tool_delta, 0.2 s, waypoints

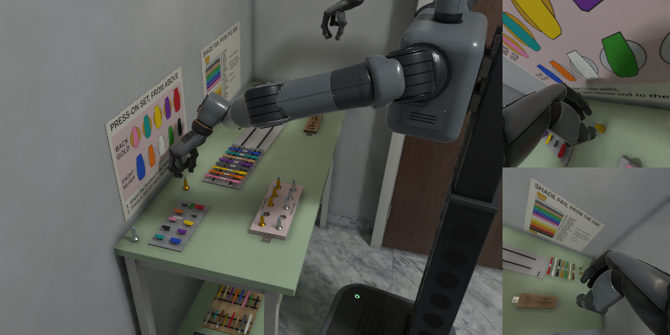R 294 437 1565, 1 100 0, -75 0 66, 22, tips 17 28 124, 25 66 125, 6 66 124, -13 40 66. L -207 718 1106, 1 100 0, 87 0 50, 22, tips 17 -27 124, 25 -66 124, 6 -67 124, -13 -40 67. Base. Camera 790, 0 54 84, 100 0 0

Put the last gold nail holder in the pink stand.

R500500500500500500501t500499500i500500500m500500500r500500500 L500500512500500500499t500500500i500500500m500500500r500500500 B500500500
